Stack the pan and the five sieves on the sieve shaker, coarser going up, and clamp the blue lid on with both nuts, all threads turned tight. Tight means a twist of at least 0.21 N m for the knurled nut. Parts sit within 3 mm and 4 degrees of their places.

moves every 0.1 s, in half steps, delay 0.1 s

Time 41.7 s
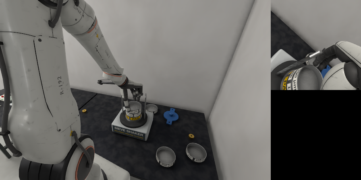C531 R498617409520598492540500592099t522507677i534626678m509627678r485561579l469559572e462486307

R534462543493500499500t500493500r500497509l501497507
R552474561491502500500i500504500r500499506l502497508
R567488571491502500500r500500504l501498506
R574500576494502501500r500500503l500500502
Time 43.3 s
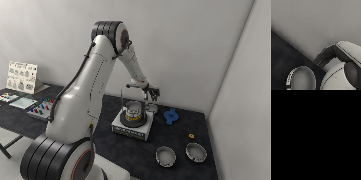C531 R534649451524596486548501588114t522499677i534634678m509634678r486557594l470555585e482517355

hold
hold
hold
hold
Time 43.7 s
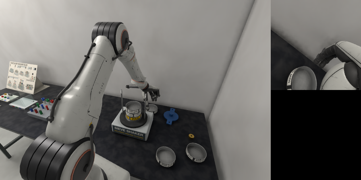C531 R534649451524596487548500588114t522499677i534634678m509634678r486557594l470555585e482517355

R501516497
R502534499t499502500i500498500m500498500
R502544499t500503500i500499500r500500499
R501540497t500508501i500497500m500496500r500500497l500501497
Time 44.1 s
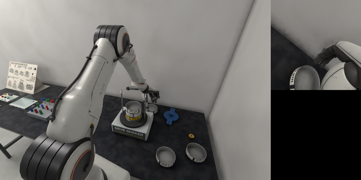C531 R534654451524596487548500588112t521500677i534633678m509633678r486557594l470555585e483520357

R500532496t500503500i500496500m500496500r500499500l501500500
R499522498t500507500i500491500m500491500r500500501l500500501
Rt500508499i500489500m500489500
R499500498t500509500i500491500m500495500
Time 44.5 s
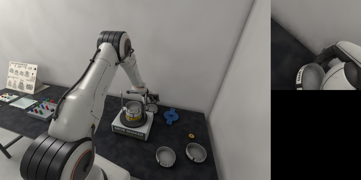C531 R534661451524596487548500588098t522507677i534626678m509626678r486557594l470555585e484524360

R501498497t499500500i500501500m500499500
Rt500507500i500499500m500497499r500500498l501500498
Rt500515500i499495500m500494499r500500496l501501496
Rt501519500i499492500m500492499r500500496
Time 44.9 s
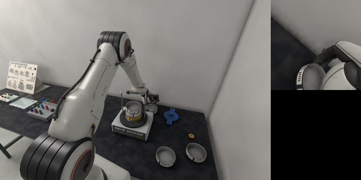C531 R534661451524596487548500588096t522507677i534624678m509625678r486557593l470556584e484524360

Rt501517500r500500496l501501496
Rt501518500i499490500m499489499r500500496l501501497
Rr500500496l501501497
R499496498r500501496l500501497
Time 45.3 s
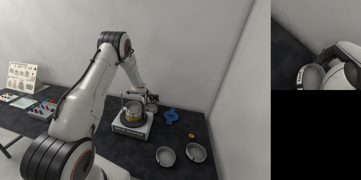C531 R534661451524596487548500588094t522509677i533624678m509624678r486557587l470557579e484524360

hold
Rt501519499m500490499r500501496l500501497
hold
Rr499501496l500501497
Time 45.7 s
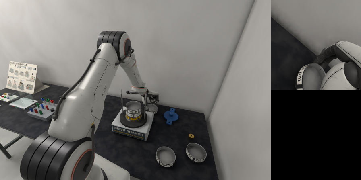C531 R534661451524596487548500588094t522508677i533623678m509624678r486558583l470558575e484524360

R501490497
R500474496
R497452495t500519500r500502499l500500499
R491430491
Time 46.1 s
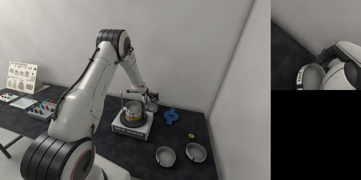C531 R534658451524596487548500588094t522508677i533623678m509624678r486559580l469559573e483523359

R484414486500498500500
R476406481498496501500
R469406476498494501500
R464408470498494501500
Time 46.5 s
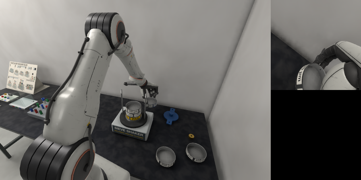C531 R530639448525596488546499589094t522508677i533623678m509624678r486560580l469559572e480511351

R461412464498494501500
R459412461498494501500
R457418457498494501500
R453422455498494501500
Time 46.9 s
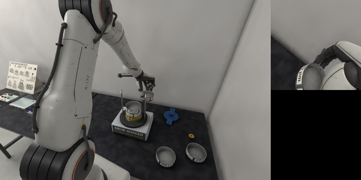C531 R522620441526596490541499591094t522508677i533623678m509624678r486560580l469559572e473499336

R447432447496494502500
R444446437496494502500
R441468432498492501500
R441488423498492501500
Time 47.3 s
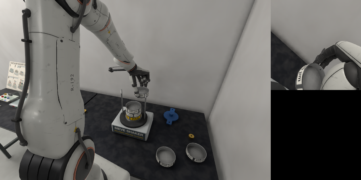C531 R510607429526596491537499593094t522508677i533623678m509624678r486560580l469559572e466490319

R445506418496494502500
R455522420496496502500
R467530434
R482530457
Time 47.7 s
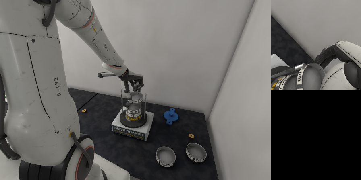C531 R499609412527596492532499595094t522508677i533623678m509624678r486560580l469559572e462485304

R492524477
R497512490498498501500
hold
hold
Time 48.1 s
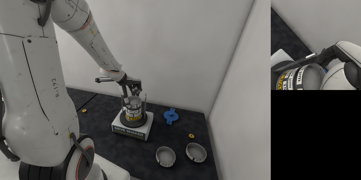C531 R498613408527596492531499595094t522508677i533623678m509624678r486560580l469559572e461485301

hold
hold
R501500497
hold
R502500499
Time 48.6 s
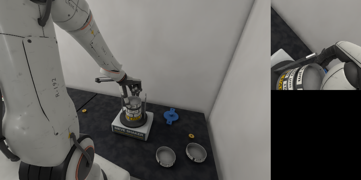C531 R498613408526596491531500595094t522508677i533623678m509624678r486560580l469559572e461485301

hold
hold
hold
R500500500501500502500
R499504503
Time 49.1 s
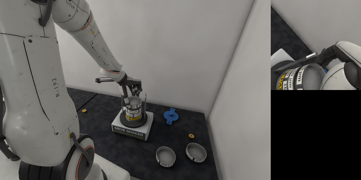C531 R498613408526596491531500595094t522508677i533623678m509624678r486560580l469559572e461485302

R500508500
R500510500
R501510497
R501510497
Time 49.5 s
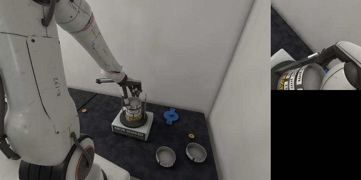C531 R498615409526596491532500595094t522508677i533623678m509624678r486560580l469559572e461485304

R501506497
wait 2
Rt500509500i500496500m500495500
Rt501500500i500499500m500499500
Rt500499500i500501500m500501500
R499494498
